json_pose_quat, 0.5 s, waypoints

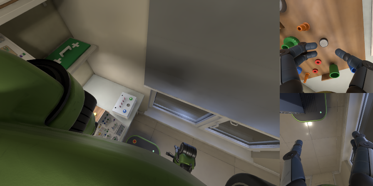R 152 -219 119, 11 0 -99, 99 0 11, 126, tips 0 -75 146, 12 74 147, -12 74 147. L -42 577 66, 0 0 -100, -51 -86 0, 42, tips 0 30 129, 12 -29 131, -12 -29 130. Base. Head 25 62. Camera 88 28 1040, 43 20 -88, 42 -91 0
{"right": {"position": [0.152, -0.219, 0.119], "rotation": [0.039, 0.705, 0.708, 0.038], "gripper": 0.126, "thumb": [0.000, -0.075, 0.146], "index": [0.012, 0.074, 0.147], "middle": [-0.012, 0.074, 0.147]}, "left": {"position": [-0.042, 0.577, 0.066], "rotation": [0.001, 0.964, -0.265, 0.000], "gripper": 0.042, "thumb": [0.000, 0.030, 0.129], "index": [0.012, -0.029, 0.131], "middle": [-0.012, -0.029, 0.130]}, "base": [0.000, 0.000, 0.000], "head": [0.436, 1.082]}

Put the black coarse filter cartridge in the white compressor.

{"left": {"position": [-0.042, 0.586, 0.013], "rotation": [0.001, 0.951, -0.309, 0.001]}, "head": [0.437, 1.082]}
